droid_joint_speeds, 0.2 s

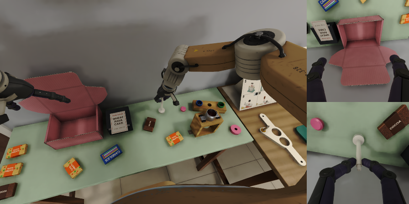R joints 82 15 -112 67 -52 -10 42, 519 -183 113, 29 5 -96, -17 98 0, 8, tips 0 -10 146, 0 14 147. L joints 118 37 -110 116 -72 -1 73, 437 251 332, 34 -3 -94, 7 100 0, 126, tips 0 75 146, 0 -74 147. Torso joints 651. Base. Camera 89 -18 693, 59 -16 -80, -26 -97 0

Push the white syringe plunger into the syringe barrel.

[0.08, 0.05, 0.04, 0.12, -0.09, -0.02, 0.06, 1.00, 0.000, 0.056, -0.029, 0.000, -0.079, -0.048, 0.00, 0.00, 0.00, 0.00, 0.00, 0.00, 0.00, 0.00, 0.000, 0.000, 0.000, 0.000, 0.000, 0.000, 0.000, 0.000, 0.000, 0.00]
